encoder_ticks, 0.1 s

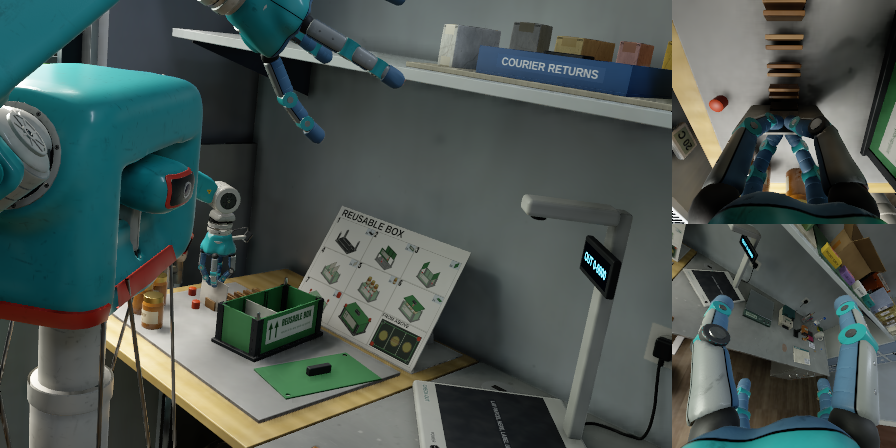R joints 44 90 10 120 104 -68 112, 409 -304 695, 75 51 -43, 54 -84 -4, 126, tips 0 -73 123, 72 0 123, 0 72 123, -72 0 123. L joints -47 54 24 81 -108 64 -33, 25 706 81, 0 0 -100, 99 11 0, 7, tips 0 10 123, 9 0 124, 0 -11 124, -11 0 124. Torso joints 550. Base. Camera 486 -1010 730, -10 96 -26, 98 14 12
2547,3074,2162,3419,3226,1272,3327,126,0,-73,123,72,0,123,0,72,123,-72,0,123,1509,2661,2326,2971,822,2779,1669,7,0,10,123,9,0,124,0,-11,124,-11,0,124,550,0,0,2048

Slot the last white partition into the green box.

2548,3074,2161,3419,3226,1272,3327,126,0,-73,123,72,0,123,0,72,123,-72,0,123,1508,2661,2327,2972,823,2780,1670,0,0,3,119,-1,0,117,0,-1,117,-1,0,117,550,0,0,2048
